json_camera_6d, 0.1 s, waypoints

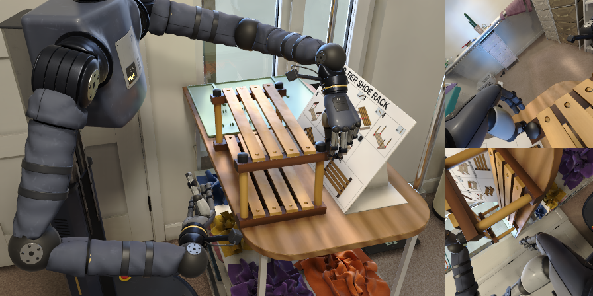R -59 87 1109, -21 -91 37, 32 29 90, 96, tips 15 -12 123, 21 106 124, 4 106 125, -13 107 122, -28 104 102. L 266 5 1097, 0 83 55, -18 -54 82, 19, tips 13 -31 124, 24 -65 126, 7 -65 125, -10 -40 64, -21 -39 58. Base. Camera 806, -1 -84 -55
{"right": {"position": [-0.059, 0.087, 1.109], "rotation": [0.924, -0.304, -0.232, 0.321, 0.290, 0.902], "gripper": 0.096, "thumb": [0.015, -0.012, 0.123], "index": [0.021, 0.106, 0.124], "middle": [0.004, 0.106, 0.125], "ring": [-0.013, 0.107, 0.122], "little": [-0.028, 0.104, 0.102]}, "left": {"position": [0.266, 0.005, 1.097], "rotation": [-0.983, 0.105, -0.150, -0.183, -0.541, 0.821], "gripper": 0.019, "thumb": [0.013, -0.031, 0.124], "index": [0.024, -0.065, 0.126], "middle": [0.007, -0.065, 0.125], "ring": [-0.010, -0.040, 0.064], "little": [-0.021, -0.039, 0.058]}, "base": [0.000, 0.000, 0.000]}

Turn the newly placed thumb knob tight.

{"right": {"position": [-0.059, 0.087, 1.110], "rotation": [0.924, -0.304, -0.232, 0.322, 0.290, 0.901], "gripper": 0.096, "thumb": [0.015, -0.012, 0.123], "index": [0.021, 0.106, 0.124], "middle": [0.004, 0.106, 0.125], "ring": [-0.013, 0.107, 0.122], "little": [-0.028, 0.104, 0.102]}, "left": {"position": [0.264, 0.005, 1.097], "rotation": [-0.971, 0.136, -0.197, -0.239, -0.531, 0.813], "gripper": 0.037, "thumb": [0.017, -0.018, 0.124], "index": [0.024, -0.071, 0.125], "middle": [0.007, -0.071, 0.125], "ring": [-0.010, -0.040, 0.066], "little": [-0.021, -0.039, 0.059]}, "base": [0.000, 0.000, 0.000]}
